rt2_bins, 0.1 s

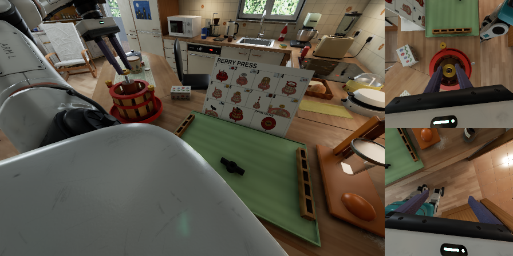R 330 -280 347, 0 0 -100, 0 -100 0, 128. L 176 698 264, 21 -27 -94, -79 -62 0, 41. Base. Head 58 44. Camera 114 70 470, 38 61 -70, 85 -53 0

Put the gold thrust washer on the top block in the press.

0 128 128 128 128 128 128 0 128 128 128 128 128 128 194 128 128 128 128 128
